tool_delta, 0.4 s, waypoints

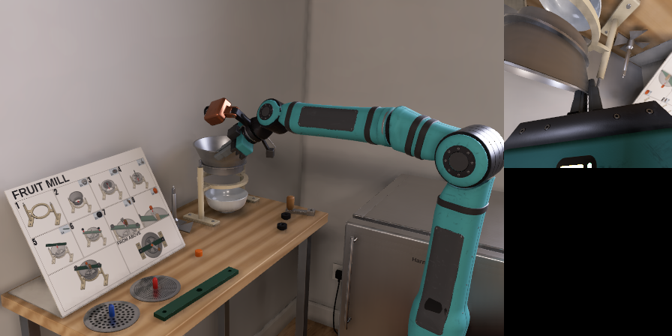R -93 476 1571, -73 60 33, -3 44 -90, 5. Camera 689, 0 31 95, 100 -1 0

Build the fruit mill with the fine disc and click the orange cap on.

R514506515501500499496
